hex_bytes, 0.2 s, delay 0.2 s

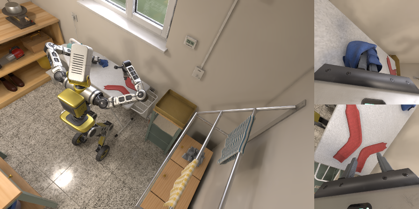R -95 1121 1098, -9 94 33, -24 -35 91, 58. L -353 1282 1414, 81 49 33, 59 -68 -44, 3. Base. Camera 2195, 14 80 58, 98 -18 0

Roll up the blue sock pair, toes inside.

80080080080080080078883F85A7CA7F580F9A2FFF800800800
